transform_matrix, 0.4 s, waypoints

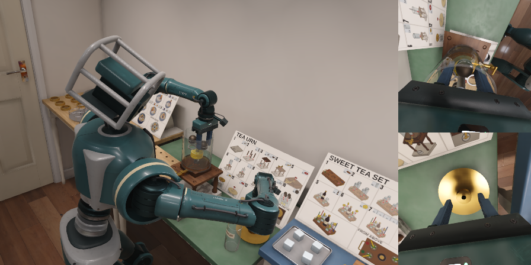R 524 -193 56, 1 0 -100, 21 -98 0, 60. L 431 96 293, 1 0 -100, -98 -22 -1, 47. Base. Camera -192 -808 907, 49 74 -45, 85 -52 7
right matrix: 0.978 0.207 0.009 0.524 0.207 -0.978 -0.002 -0.193 0.008 0.004 -1.000 0.056; gripper: 0.060
left matrix: 0.221 -0.975 0.006 0.431 -0.975 -0.221 0.000 0.096 0.002 -0.006 -1.000 0.293; gripper: 0.047
base: 0.000 0.000 0.000

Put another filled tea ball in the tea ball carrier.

left matrix: 0.220 -0.975 0.006 0.431 -0.975 -0.220 0.000 0.096 0.001 -0.006 -1.000 0.316
